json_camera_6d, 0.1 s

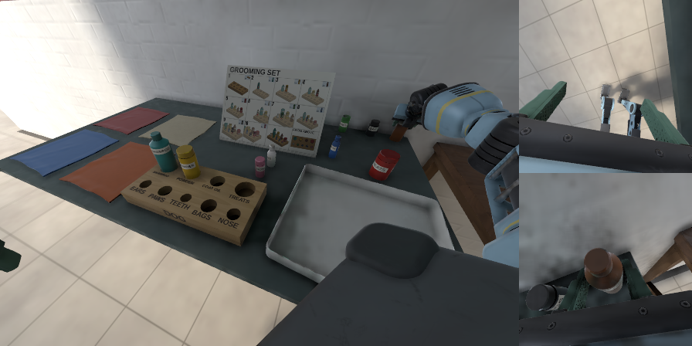R 605 -204 733, 37 14 92, 85 33 -40, 47. L -363 131 189, 0 75 66, 81 -38 44, 110. Base. Head -35 41. Camera 403, 0 -75 -66
{"right": {"position": [0.605, -0.204, 0.733], "rotation": [0.360, -0.933, -0.007, 0.855, 0.332, -0.398], "gripper": 0.047}, "left": {"position": [-0.363, 0.131, 0.189], "rotation": [-0.581, -0.538, 0.611, 0.814, -0.383, 0.436], "gripper": 0.110}, "base": [0.000, 0.000, 0.000], "head": [-0.619, 0.721]}

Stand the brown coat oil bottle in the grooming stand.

{"right": {"position": [0.605, -0.204, 0.733], "rotation": [0.360, -0.933, -0.007, 0.855, 0.333, -0.398], "gripper": 0.045}, "left": {"position": [-0.363, 0.131, 0.189], "rotation": [-0.581, -0.538, 0.611, 0.814, -0.383, 0.436], "gripper": 0.110}, "base": [0.000, 0.000, 0.000], "head": [-0.617, 0.721]}
